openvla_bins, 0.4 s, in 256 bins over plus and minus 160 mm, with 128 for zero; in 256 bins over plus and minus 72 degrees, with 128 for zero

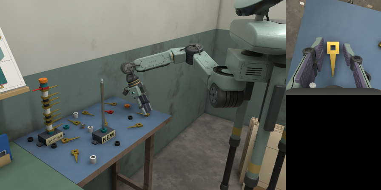R 14 82 1299, 38 90 20, -37 34 -86, 39. Base. Camera 608, 3 -92 -39

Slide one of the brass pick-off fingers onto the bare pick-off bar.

128 131 129 128 128 128 34 128 128 128
